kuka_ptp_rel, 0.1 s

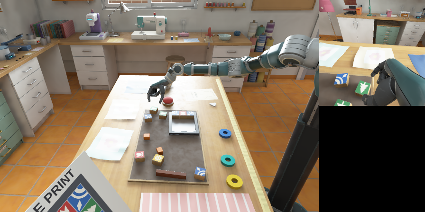R joints -41 44 65 66 83 -46 8, 202 -766 75, 52 18 -84, 34 -94 0, 32, tips 15 15 124, 15 79 125, 7 44 74, -10 40 66, -21 39 59. Torso joints 777. Base. Camera 1010 -97 702, -66 -52 -54, -61 79 -2

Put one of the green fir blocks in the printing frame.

PTP_REL {A1 0.50, A2 -0.12, A3 -0.65, A4 -0.02, A5 -0.30, A6 0.42, A7 0.12}
GRIP(32.0)
